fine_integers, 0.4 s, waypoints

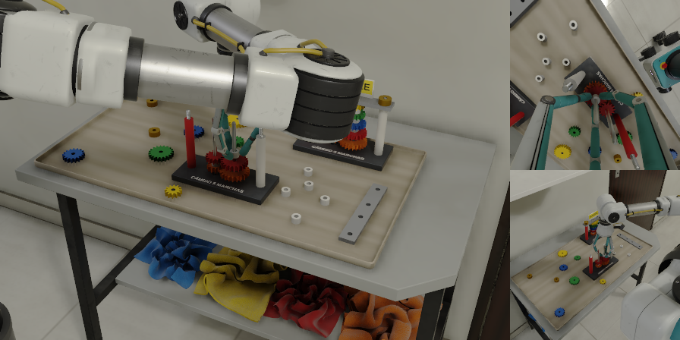R 499 -242 87, 0 0 -100, -47 88 0, 17, tips 0 -14 199, 14 8 200, -13 8 200. Base. Camera -379 -822 739, 71 43 -55, 52 -85 0
49885,-24244,8650,7550,-30472,-57,1734,0,-1434,19897,1377,849,19963,-1251,770,19962,0,0,0

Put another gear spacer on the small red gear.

50213,-25179,18522,7544,-30470,-57,2708,0,-1962,19899,1787,1063,19948,-1761,984,19948,4,9,2
